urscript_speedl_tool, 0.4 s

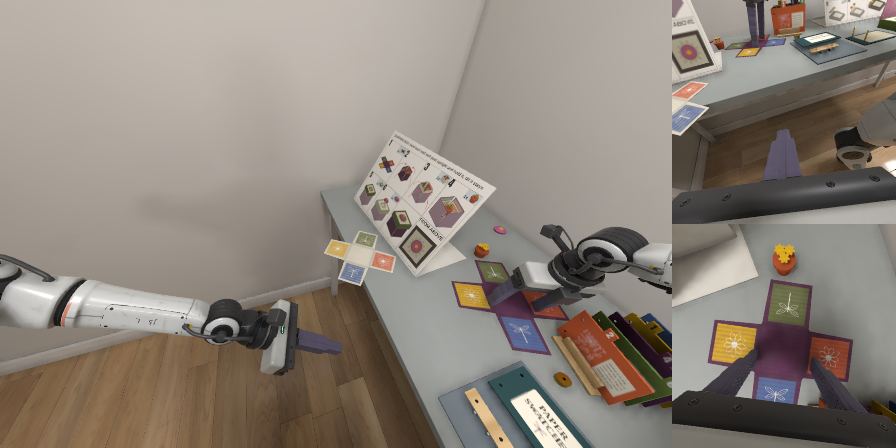R 453 522 299, 3 98 20, 99 0 -14, 97. L -1 560 206, 79 62 5, 7 0 -100, 0. Base. Camera 1317, 0 65 76, 100 0 0

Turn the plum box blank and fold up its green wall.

speedl(in_tool([-0.008, -0.013, -0.002, 0.07, 0.00, -0.32]), a=5) # right
rq_move(62) # right
speedl(in_tool([0.000, 0.000, 0.000, 0.00, 0.00, 0.00]), a=5) # left
rq_move(255) # left
set_base([0.000, 0.000, 0.000])
